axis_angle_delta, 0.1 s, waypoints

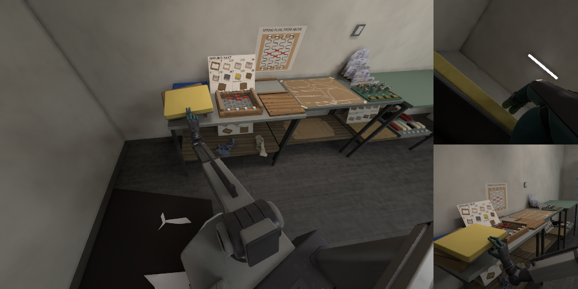R 808 -130 897, 88 -33 33, -28 19 94, 68, tips 15 6 122, 24 89 123, 6 89 123, -8 32 78, -18 32 70. Base. Camera 20 130 1514, 55 -34 -76, -52 -85 0

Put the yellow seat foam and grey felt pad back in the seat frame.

position: 0.9 -0.3 0.1; rotation: -1.00 0.01 0.05 0.6; gripper: 5.9; thumb: 0.0 0.5 0.0; index: 0.0 -0.3 0.0; middle: 0.0 -0.5 0.0; ring: 0.0 0.0 0.0; little: 0.0 0.0 0.0
base: 0.0 0.0 0.0
